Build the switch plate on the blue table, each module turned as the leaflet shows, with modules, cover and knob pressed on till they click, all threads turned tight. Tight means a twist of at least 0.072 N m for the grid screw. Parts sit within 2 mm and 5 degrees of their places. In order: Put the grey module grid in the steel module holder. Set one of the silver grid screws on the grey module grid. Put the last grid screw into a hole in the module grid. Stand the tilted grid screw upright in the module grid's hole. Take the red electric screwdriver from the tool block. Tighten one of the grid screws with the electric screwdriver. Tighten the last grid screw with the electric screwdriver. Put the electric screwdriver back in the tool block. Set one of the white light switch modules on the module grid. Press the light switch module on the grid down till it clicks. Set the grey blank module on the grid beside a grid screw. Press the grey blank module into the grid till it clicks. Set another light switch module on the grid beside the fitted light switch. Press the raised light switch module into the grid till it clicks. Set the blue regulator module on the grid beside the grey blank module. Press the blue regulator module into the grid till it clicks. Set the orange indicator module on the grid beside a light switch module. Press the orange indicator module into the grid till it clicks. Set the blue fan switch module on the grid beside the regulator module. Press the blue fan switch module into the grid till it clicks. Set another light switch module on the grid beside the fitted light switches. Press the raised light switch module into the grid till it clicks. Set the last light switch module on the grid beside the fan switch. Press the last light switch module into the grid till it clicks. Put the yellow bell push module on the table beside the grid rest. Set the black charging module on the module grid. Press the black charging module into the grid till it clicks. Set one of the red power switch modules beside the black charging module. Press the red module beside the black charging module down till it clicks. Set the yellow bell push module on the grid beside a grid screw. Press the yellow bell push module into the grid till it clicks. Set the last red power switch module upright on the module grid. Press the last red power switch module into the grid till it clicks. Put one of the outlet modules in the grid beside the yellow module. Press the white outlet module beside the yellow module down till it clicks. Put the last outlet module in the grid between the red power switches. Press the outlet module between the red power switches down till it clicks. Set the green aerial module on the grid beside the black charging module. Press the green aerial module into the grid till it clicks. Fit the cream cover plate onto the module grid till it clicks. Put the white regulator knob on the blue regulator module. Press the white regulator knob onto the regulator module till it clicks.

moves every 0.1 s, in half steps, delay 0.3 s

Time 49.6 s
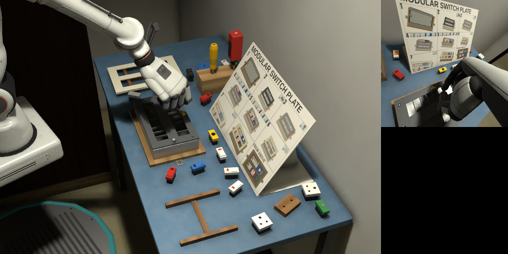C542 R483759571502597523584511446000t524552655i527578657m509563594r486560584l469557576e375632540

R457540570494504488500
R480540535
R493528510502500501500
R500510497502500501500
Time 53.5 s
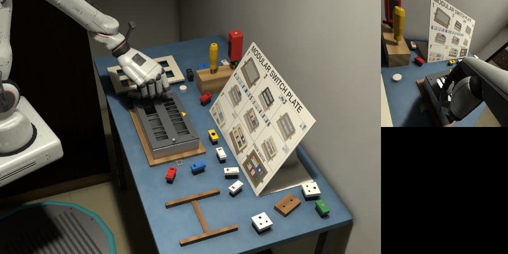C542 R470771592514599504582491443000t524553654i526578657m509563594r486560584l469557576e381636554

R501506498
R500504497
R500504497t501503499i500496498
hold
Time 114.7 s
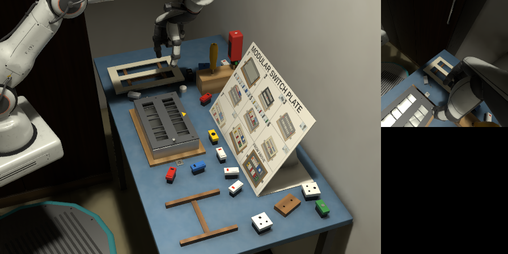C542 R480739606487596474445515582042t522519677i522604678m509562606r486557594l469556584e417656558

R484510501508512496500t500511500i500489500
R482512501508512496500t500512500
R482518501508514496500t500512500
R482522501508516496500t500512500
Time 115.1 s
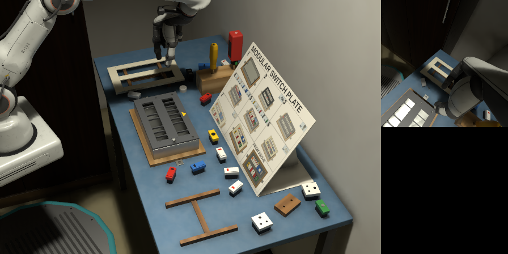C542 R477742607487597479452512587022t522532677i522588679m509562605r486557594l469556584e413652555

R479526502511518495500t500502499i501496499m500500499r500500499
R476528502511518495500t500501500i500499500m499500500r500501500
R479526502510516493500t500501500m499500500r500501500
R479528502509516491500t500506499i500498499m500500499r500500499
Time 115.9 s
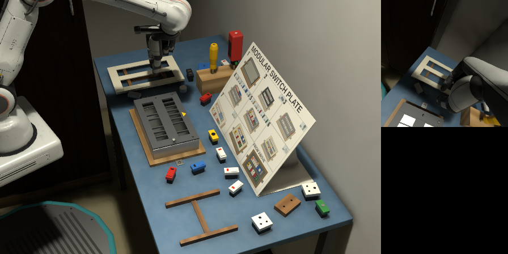C542 R469754609490599494476504597003t522548676i523582678m509562604r486557593l469556584e402643549

R479528505507516493500
R482530501507514493500
R484530501505512494500
R487528501504508495500
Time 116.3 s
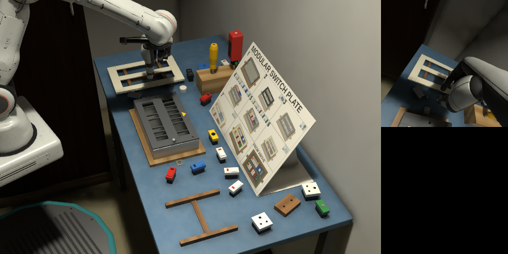C542 R464761610494600500490499599004t522548677i523584678m509562605r486557594l469556584e396640547

R492526501502506497500
R493528500502506497500
R492528501502506497500
R493522500502504497500
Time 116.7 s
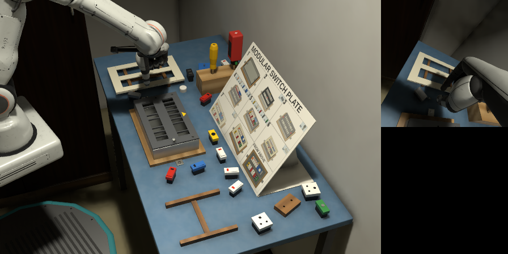C542 R462767611498600503497497600004t522548677i523584678m509562605r486557594l469556584e395639547

R496516499
R498514499
R498512499
R498512499
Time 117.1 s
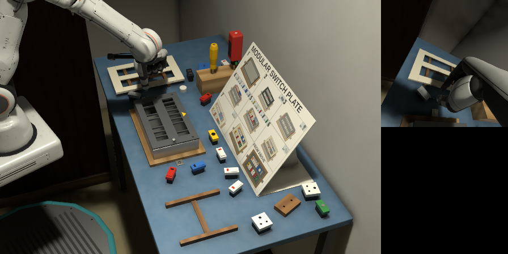C542 R461773611499600504500496600004t522548677i523584678m509562605r486557594l469556584e396640547

R500512497
hold
hold
hold
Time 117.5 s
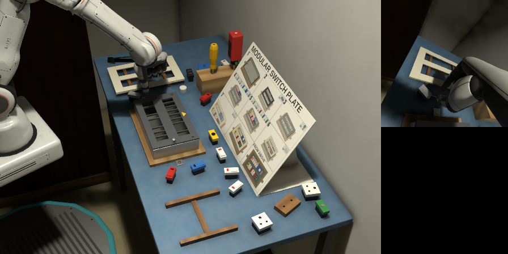C542 R461776611499600504500496600004t522548677i523584678m509562605r486557594l469556584e398641548

hold
R498512499
R497524500497502500500
R498530499
R498526499
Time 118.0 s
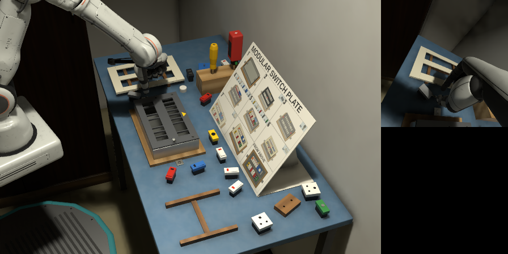C542 R461776611500600504500496600004t522548677i523584678m509562605r486557594l469556584e399641548

R498522499
R498516499
R498512499
R498508499
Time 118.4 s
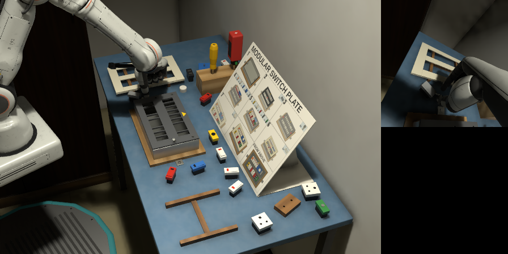C542 R461783611499600503501497600004t522548677i523584678m509562605r486557594l469556584e402643550

R498504499
R498502499
hold
hold
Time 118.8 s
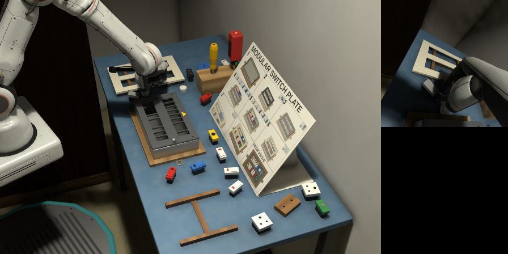C542 R461785611499600503501497600004t522548677i523584678m509562605r486557594l469556584e403644550

R496500502490498500500
R496496502480498500500
R498496503
R498498499496500499500
R500500497
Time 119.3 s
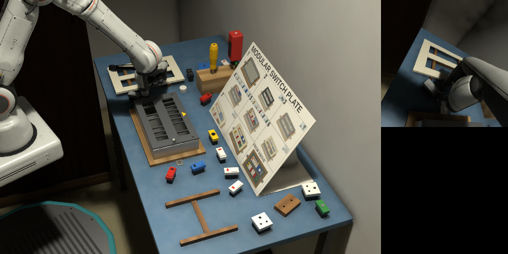C542 R460785611499600495500505600004t521548677i523584678m509562605r486557594l469556584e402644552

hold
hold
R498502499i499501500
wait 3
R500498497
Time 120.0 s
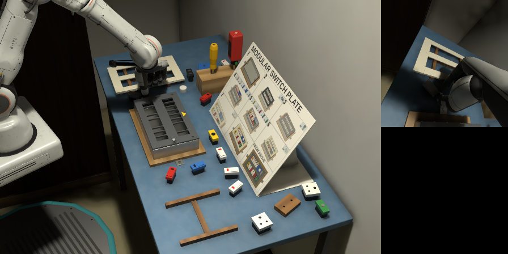C542 R460785611499600494500506600004t521548677i522584678m509562605r486557594l469556584e402644552

R500496497i499502500
R497496498510502500500
R494496495520504500500i500501500
R492500494523506499500
R492502494521506498500i500500501
R496502495513504499500i500500501
R498502496i500499500
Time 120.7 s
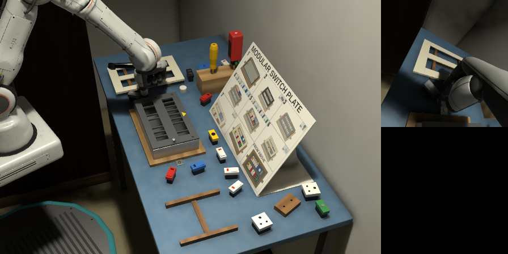C542 R460785611499600503502497600004t521548677i522585678m509562606r486557594l469556584e402643550

Ri500499499
hold
hold
hold
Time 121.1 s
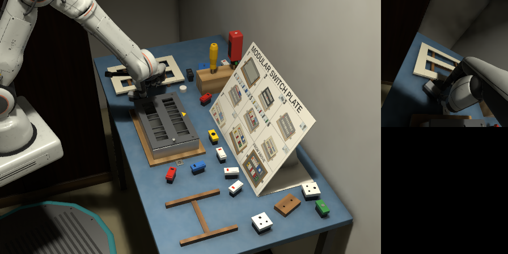C542 R459785611500599510505490599003t521549677i522584678m509562606r486557594l469556584e403643549

Rt500503500i500499500
Rt500505500i500497501
Rt500505500
Rt500506500i500495500
Rt500505500i501493500
Rt500505500i501493500
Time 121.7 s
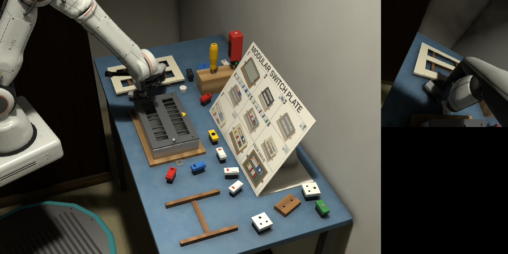C542 R459785611500599510505490599000t521551677i522582679m509562606r486557594l469556584e403643549

Rt500502499i500497499
Rt500507498i501493498m500500498r500500498l501500499
Rt501508498i501494498m500500496r500500496l501500497
Rt501508499i501496499m500500495r500500496l501500496
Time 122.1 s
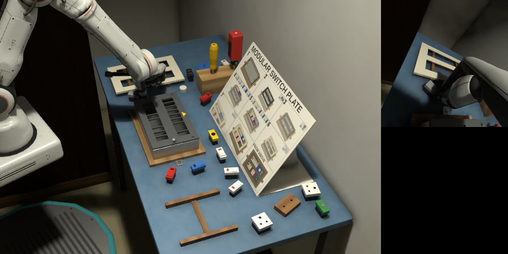C542 R459785611500599510505490599000t521556677i523576679m509562605r486557594l469556584e403643549

Rt500505499i500499500r500501497
Rt500504499i500501500m500500501r500501500l500500501
Rt500505498i500498499r500500502
Rt500506499
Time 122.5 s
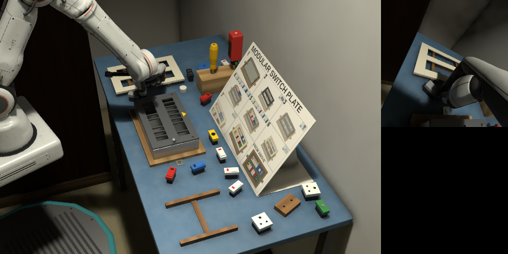C542 R459785611500599510505490599000t521556677i524573678m509562601r486557590l470556581e403643549

Rt500504499i500501500m500500501l500500501
Ri500501500m500500502r499500501l500500501
Rr499500502l500500502
Rt500504499m500500502
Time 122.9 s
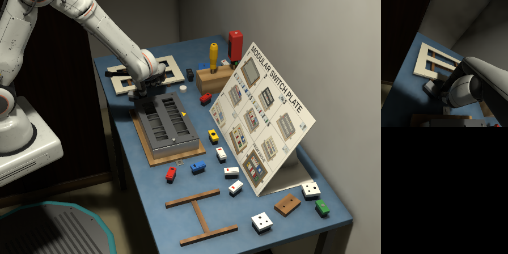C542 R459785611500599510505490599000t521556677i524572678m509562603r486557592l470556582e403643549

Rt500503499i500501500r500500501
Ri500502500
hold
Rt500503499
hold
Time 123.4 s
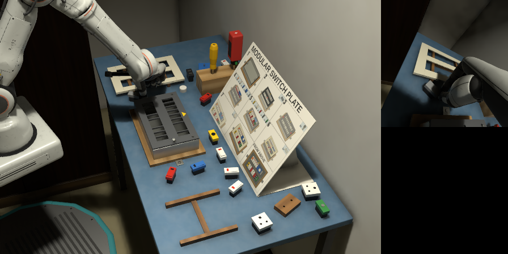C542 R459785611500599510505490599000t521556677i524573678m509562605r486557594l469556584e403643549

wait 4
Rt500502499
Ri500503501
hold
Rt500504499i500501500
Rt500507497i501496498m500500496r500500496l501500497
Rm500500495l501501496
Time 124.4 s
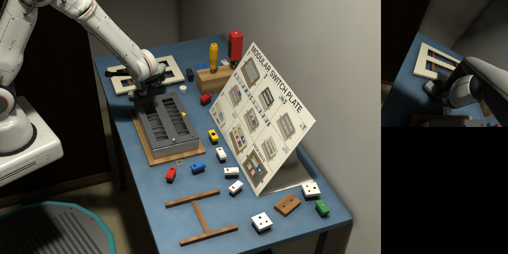C542 R459785611500599510505490599000t521555677i524574679m509562605r486557594l469556584e403643549

Rt500503499i500502500r500500496
Rt500504499i500502500m500500498r500501498
Rm500500499
Ri500502500
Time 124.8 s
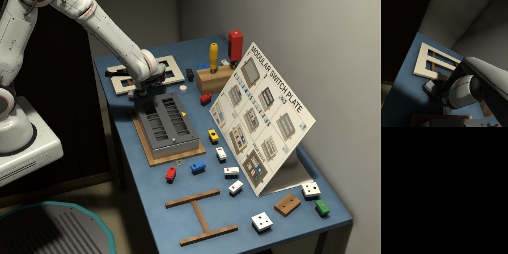C542 R459785611500599510505490599000t521555676i525571678m509562601r486557590l470557581e403643549

Rt500504499i500503500l500499500
hold
Rt500503498m500500501
Rl501500500
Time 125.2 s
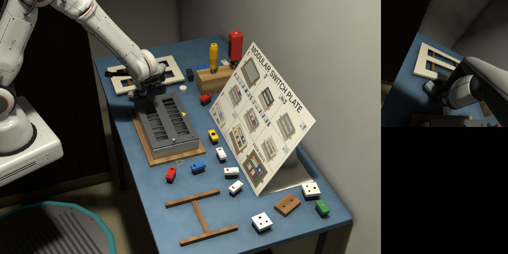C542 R459785611500599510505490599000t521555676i525572678m509562600r486558589l470557580e403643549

hold
Rt500504499i500502500m500500499r500500499l501500499
Rt500505499i500501500m500500498r500500498
Rm500500497l500501498
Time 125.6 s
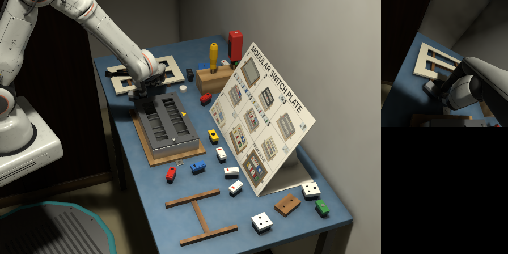C542 R459785611500599510505490599000t521555676i525572678m509562600r486558589l470556580e403644549

Rt500504499i500503500r500501498
Ri500503500
Ri500503500m500500499
R499500502497500500500t500503498i500503500
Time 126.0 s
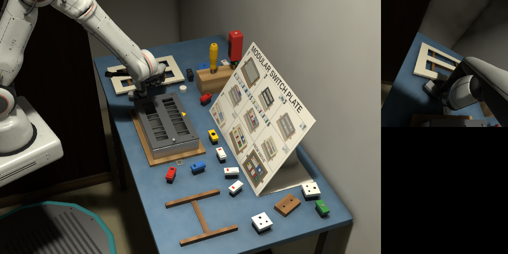C542 R459785611500599510505490599000t521555676i525571678m509562598r486558587l470557579e403643549

R499500504490502500500i500504500
R504498505486504499500i500504500
R509498504t500504499i500502500
R513498502i500504500
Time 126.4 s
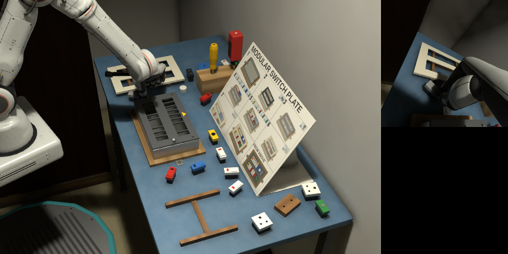C542 R459785611499600508505492600000t521554676i525572678m509562597r486559586l469557578e402643550

R513498502500502500500t500505499i500502500
R515498503500504500500t500503500i499504501m500500499l501500499
R513498502500506500500t501504500i499503500
R513498502501508498500
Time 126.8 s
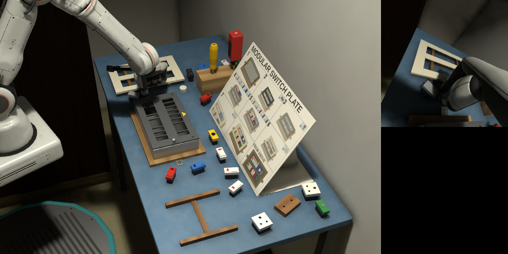C542 R461785612500600503507497600000t521557675i526569677m509562597r486559586l469557578e403644551

R515498503501510498500t501505500i499502500
R515498503500510500500m500500501l500500501
R515498503500508500500t502507499i499500500m500500502r500500501
R513498502501512498500t502503499i499504501m500500504r500499503l500499503
